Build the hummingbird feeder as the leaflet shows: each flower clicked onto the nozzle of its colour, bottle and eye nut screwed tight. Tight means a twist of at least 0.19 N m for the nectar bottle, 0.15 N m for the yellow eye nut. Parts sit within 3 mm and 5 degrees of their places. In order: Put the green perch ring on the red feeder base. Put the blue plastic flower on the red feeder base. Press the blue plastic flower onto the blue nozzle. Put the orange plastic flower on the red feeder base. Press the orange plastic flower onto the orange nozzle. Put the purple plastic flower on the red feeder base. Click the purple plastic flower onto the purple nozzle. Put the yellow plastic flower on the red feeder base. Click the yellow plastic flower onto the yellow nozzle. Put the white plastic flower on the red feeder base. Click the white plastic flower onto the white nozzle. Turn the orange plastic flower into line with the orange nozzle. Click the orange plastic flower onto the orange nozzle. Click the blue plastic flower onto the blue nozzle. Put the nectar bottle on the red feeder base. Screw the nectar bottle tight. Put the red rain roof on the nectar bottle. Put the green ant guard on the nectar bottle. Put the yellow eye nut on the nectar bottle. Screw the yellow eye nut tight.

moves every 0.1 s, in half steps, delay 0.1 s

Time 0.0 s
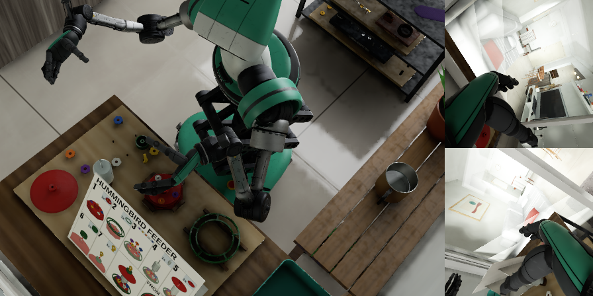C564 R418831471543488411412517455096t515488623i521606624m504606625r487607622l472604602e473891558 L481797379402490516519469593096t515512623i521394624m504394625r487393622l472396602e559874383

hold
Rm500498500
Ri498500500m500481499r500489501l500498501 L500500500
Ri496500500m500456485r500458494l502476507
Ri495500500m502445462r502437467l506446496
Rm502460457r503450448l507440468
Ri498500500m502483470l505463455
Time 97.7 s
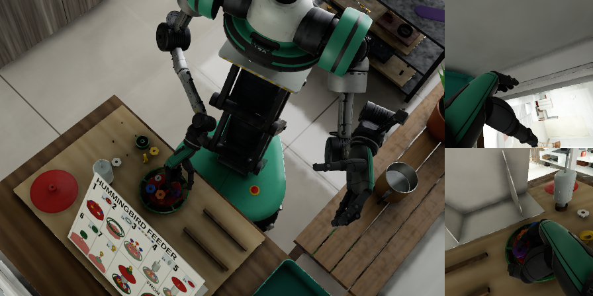C564 R506886400520566428402507479021t515521624i515572626m506543574r490540566l479540558e494852521 L577741340412490453458469585096t515512623i521394624m504394625r487393622l472396602e616821403

R502520496
R502524496i500501500
R504524496502498498500l501499501
R504518498i498502500
R502502502i497502500
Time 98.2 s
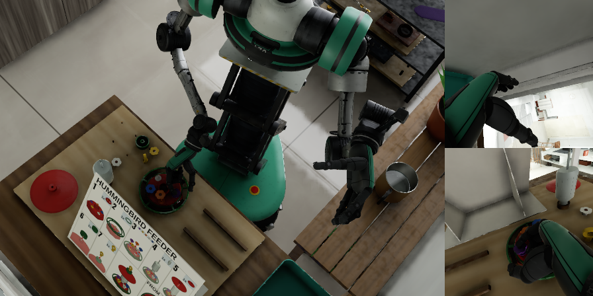C564 R506887399520565427402505479021t515521624i517571625m506543574r490540566l479539560e494852520 L577741341412490453458469586096t515512623i521394624m504394625r487393622l472396602e616821403

R498488504504500498500
R482490500502506502500i497502500
R468500497499512508500
R474516497499512510500i501500500
R486524499499510510500
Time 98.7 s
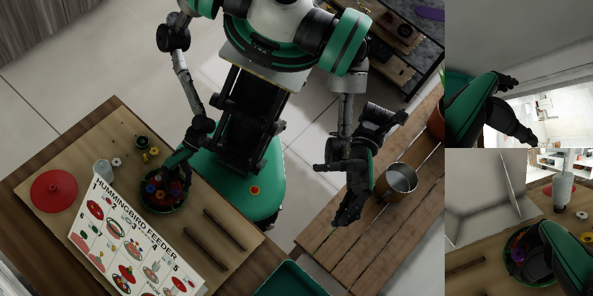C564 R502887399514566426401502484022t515521624i514574625m506543574r490540566l479539560e494852520 L577741340412490453458469585096t515512623i521394624m504394625r487393622l472396602e616821403

R496516500497506506500i501499500
R500506500
hold
hold
hold
hold
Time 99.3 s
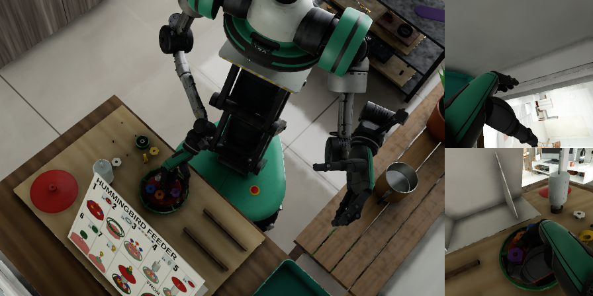C564 R501890399509566425401499487022t515521624i515573625m506543574r490540566l479539560e497853519 L577741340412490453458469585096t515512623i521394624m504394625r487393622l472396602e616821403

hold
hold
R500500502
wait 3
Rt500501500i500499500
Rt500504500i500496500
hold
Rt500504500i500496500
Rt500503500i500496500
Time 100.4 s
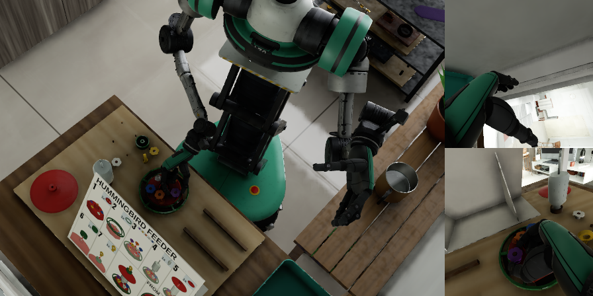C564 R501890399509566425401499487017t515524624i515570625m506543574r490540566l479539560e497853519 L577741340412490453458469585096t515512623i521394624m504394625r487393622l472396602e616821403

Rt500499500
Rt500501500i500499500
Rt501508498i501493498m500500498r500501498l500501499
Rt501515496i501488496m500500497r500500497l500500497
Rt501512497i501490497m500500497r500500497l501500497
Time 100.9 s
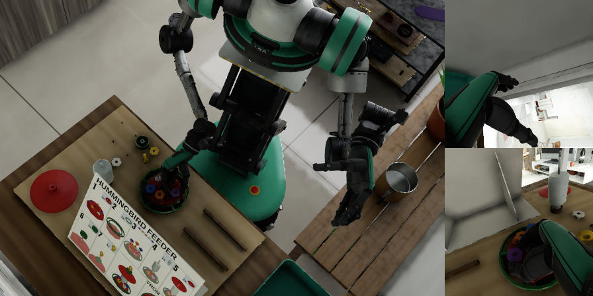C564 R501890399509566425401499487015t515526624i516567625m506543573r490540565l479539559e497853519 L577741340412490453458469585096t515512623i521394624m504394625r487393622l472396602e616821403

Rt501512498i501490498m500500497r500500497l501500497
R500496500502502500500m500500497r500500497
R500492500t501512497i502489497m500500497r500500497l500500498
R500492498i502488497m500500497r500500497l500500498
R500496500t501512497m500500497l500501498
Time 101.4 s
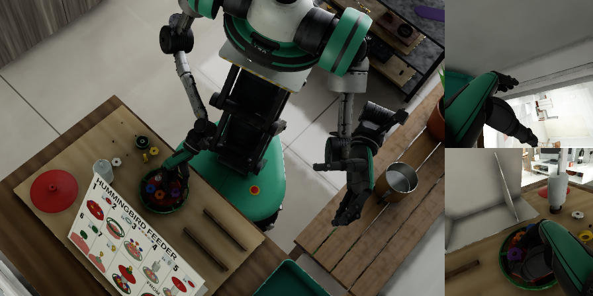C564 R501889399508567426401499488014t515527624i515567625m506544569r490540561l479539555e497853519 L577741340412490453458469585096t515512623i521394624m504394625r487393622l472396602e616821403

Rt501513497m500500497r500501497l500501498
Ri501487497m500500497l500501498
Rt501514496m500501498
R500490500i502486496m500501498r500501499l500501499e490496499
R500480500l500501499
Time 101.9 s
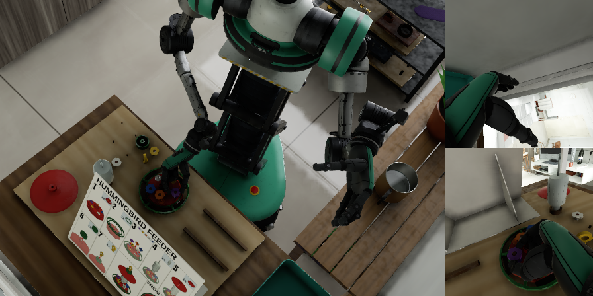C564 R501888399508567426401499488014t515527624i515567625m506544564r490541557l478541552e496853519 L577741340412490453458469585096t515512623i521394624m504394625r487393622l472396602e616821403

R500482500t501514496m500501499r499501499
Rt501515496r499501499
Ri501485496r499502499
Rt502516496
hold
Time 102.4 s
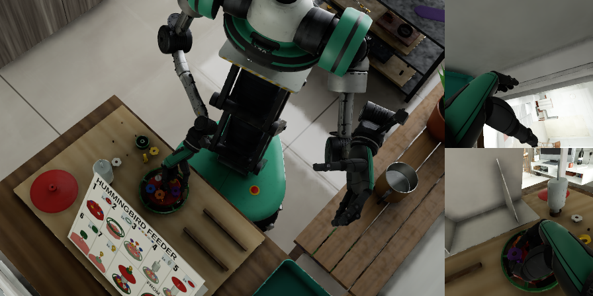C564 R501886399508567426401499488014t515527624i515567625m506545562r490542556l478542551e496852519 L577741340412490453458469585096t515512623i521394624m504394625r487393622l472396602e616821403

R500506502498500500500
R500514502496500498500
R500518502
R500516500
R502512500
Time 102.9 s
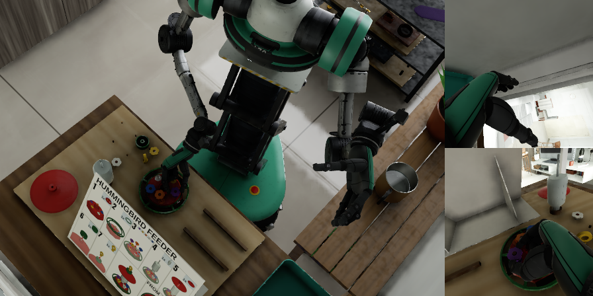C564 R501888399509565425401500488014t515527624i515567625m506545562r490543556l478542551e496852519 L577741340412490453458469585096t515512623i521394624m504394625r487393622l472396602e616821403

hold
Rt500515496i503484495
hold
Rt500512497i502487497
R500498500t501505499i500495499
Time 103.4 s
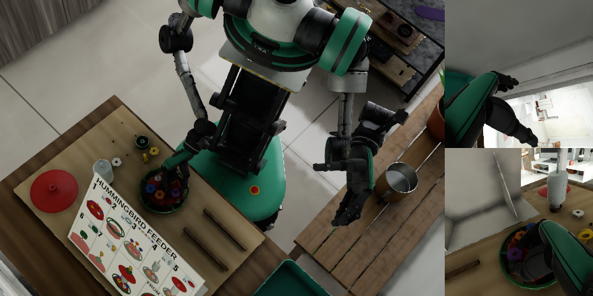C564 R501890399509565425401500488014t514527624i515567625m506545562r490543556l478542551e497853519 L577741340412490453458469585096t515512623i521394624m504394625r487393622l472396602e616821403

Rt501500500i499501500
Rt501499500i500501500
Rt500498500i500502500
Rt500498500i500502500
Rt500497500i500503500
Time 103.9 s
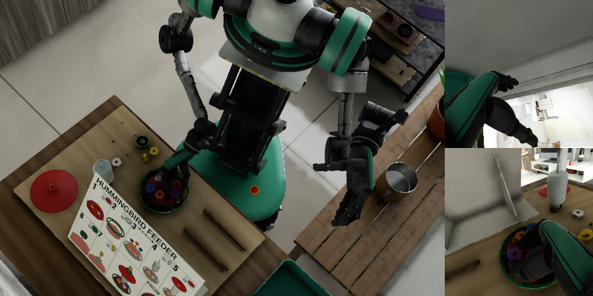C564 R501889399509565425401500488018t515525624i515570625m506545562r490543556l478542551e497853519 L577741340412490453458469585096t515512623i521394624m504394625r487393622l472396602e616821403

Rm500499502r500499502l500499501
Rt500498500m500498506r500498504l500499504
Rm500499506r500499504l500499503
Rr500500503l500500503
R500496500r500500502
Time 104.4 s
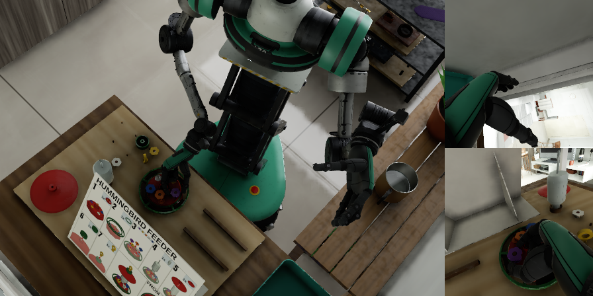C564 R501889399509565425401500488021t515522624i515572625m506543568r490541559l478540554e497853519 L577741340412490453458469585096t515512623i521394624m504394625r487393622l472396602e616821403

R500494500l501500501
R500488500500496498500m500500502r500500502l501499502
R504482500503492494500m500499503r500499503l501499503
R518482504503490490500m500499503r500499503l501499503
R532486505503488490500m500500502r500499503
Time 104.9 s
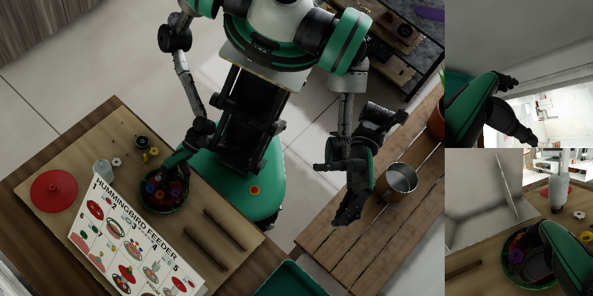C564 R502886399513566426401503485021t515522624i515572625m506543571r490541563l478540558e495852520 L577741340412490453458469585096t515512623i521394624m504394625r487393622l472396602e616821403

R526500503503492492500m500500502l500500501
R510512499l500500501
R502520496m500500502
R503526494m500501501
R505526494
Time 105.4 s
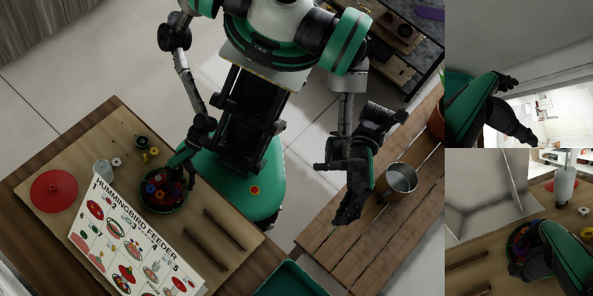C564 R506887399519566427402507480020t515522624i516571625m506543573r490540566l478539559e495852520 L577741340412490453458469585096t515512623i521394624m504394625r487393622l472396602e616821403

R504520498502498498500
R502506502i498502500e490498501
R497490506504500498500i497503500e488496503
R483490504502506502500e494498499
R470498497499512508500
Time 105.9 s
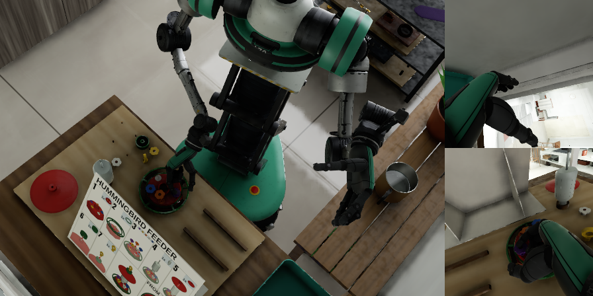C564 R506886400519566427402506480021t515522624i515573625m507544574r490540566l478539560e494852520 L577741340412490453458469585096t515512623i521394624m504394625r487393622l472396602e616821403

R472512497499512510500i500499500
R486522499499510510500i501499500
R496520500499506506500
hold
hold
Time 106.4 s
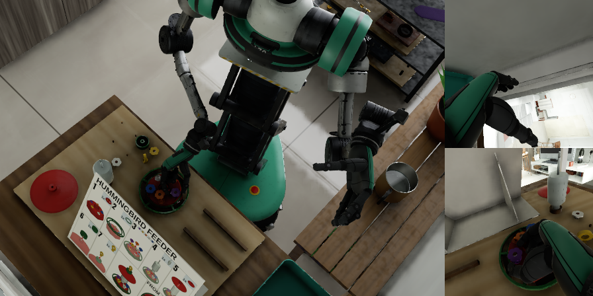C564 R501890399508566425401499488021t515522624i515573625m507544574r490540566l478539560e497853519 L577741340412490453458469585096t515512623i521394624m504394625r487393622l472396602e616821403

hold
Rt500504500i500496500
hold
Rt500504500i500496500
Rt500501500i500496500
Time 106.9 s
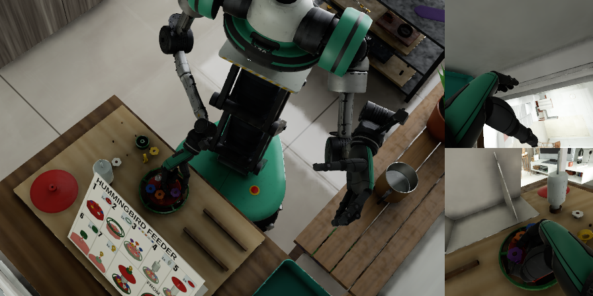C564 R501890399508566425401499489017t515525624i515569625m507544574r490540566l478539560e497853519 L577741340412490453458469585096t515512623i521394624m504394625r487393622l472396602e616821403

Rt500499500i500496500
Rt500502500i500498500
Rt501510498i501493498m500500498r500500499l501500499
Rt502517496i502488496m500500497r500500497l501500497
R500498500t501518495i502485495m500500497
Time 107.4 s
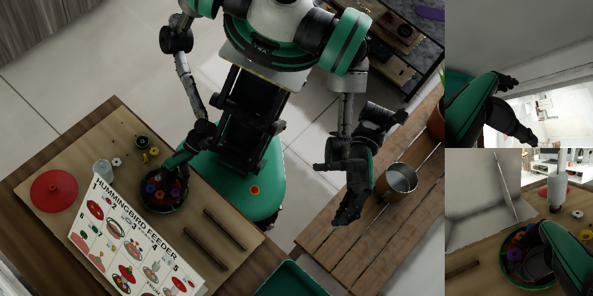C564 R501890399508566425401499489014t515526624i516567625m507544572r490540565l479539558e497853519 L577741340412490453458469585096t515512623i521394624m504394625r487393622l472396602e616821403

R500494500i502485496m500500497r500500497l501500497
R498492500500502500500m500500497r500500497l501500498
Rm500500497l500500498
R500498500m500500497r500500497l500500498
hold
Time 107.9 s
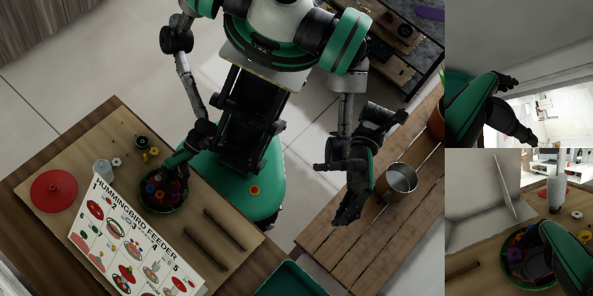C564 R501889399507566425401499489013t515527624i516567625m507544568r490540561l479539555e497853519 L577741340412490453458469585096t515512623i521394624m504394625r487393622l472396602e616821403

Rm500500497r500501497l500501498
R500494500
R500484500t502516496m500500497l500501498
R500480502
Rm500501498r500501499l500501499
hold
